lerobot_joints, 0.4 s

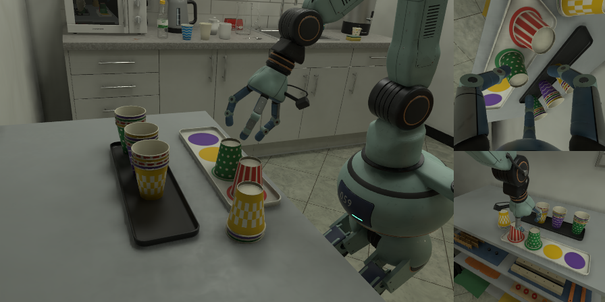R joints 3 -10 128 3 26 -7, 406 -14 986, 42 0 -91, 91 3 42, 69, tips 0 -43 147, 37 21 146, -37 21 146. Torso joints 181. Base. Camera 756 667 1306, -37 -82 -44, -92 38 7
{"j1.pos": 2.6, "j2.pos": -9.7, "j3.pos": 127.6, "j4.pos": 3.4, "j5.pos": 26.4, "j6.pos": -6.7, "grip.pos": 49, "thumb_x.pos": 0.0, "thumb_y.pos": -43.0, "thumb_z.pos": 146.6, "index_x.pos": 36.5, "index_y.pos": 21.3, "index_z.pos": 146.2, "middle_x.pos": -36.7, "middle_y.pos": 21.4, "middle_z.pos": 146.5, "t1.pos": 180.6, "forward.pos": 0.0, "left.pos": 0.0, "turn_left.pos": 0.0}

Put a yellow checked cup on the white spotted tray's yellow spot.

{"j1.pos": -10.6, "j2.pos": -4.2, "j3.pos": 121.9, "j4.pos": -4.3, "j5.pos": 27.4, "j6.pos": 2.9, "grip.pos": 50, "thumb_x.pos": 0.0, "thumb_y.pos": -43.8, "thumb_z.pos": 146.6, "index_x.pos": 37.5, "index_y.pos": 21.4, "index_z.pos": 146.2, "middle_x.pos": -37.2, "middle_y.pos": 21.9, "middle_z.pos": 146.5, "t1.pos": 180.6, "forward.pos": -0.1, "left.pos": -0.1, "turn_left.pos": 0.0}
